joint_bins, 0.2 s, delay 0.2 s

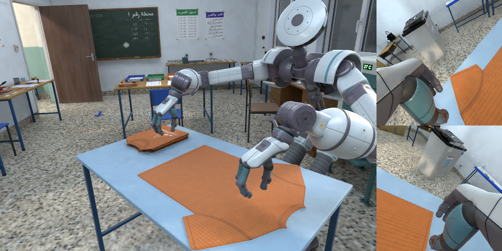R joints 106 43 -72 97 55 -74 47, 852 -160 213, -1 0 -100, 99 10 -1, 45, tips 22 24 154, 30 90 155, 6 89 154. L joints 75 54 -26 95 57 -79 14, 811 435 203, -1 0 -100, -99 12 1, 43, tips 21 -25 153, 30 -89 155, 6 -89 154. Torso joints 402. Base. Camera 1302 953 666, -43 -84 -34, -88 47 -4

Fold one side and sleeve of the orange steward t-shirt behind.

125 123 126 114 128 138 119 86 128 131 128 128 128 128 128 128 128 131 119 123 115 124 134 120 69 128 121 127 128 133 127 128 130 128 128 128 128 128
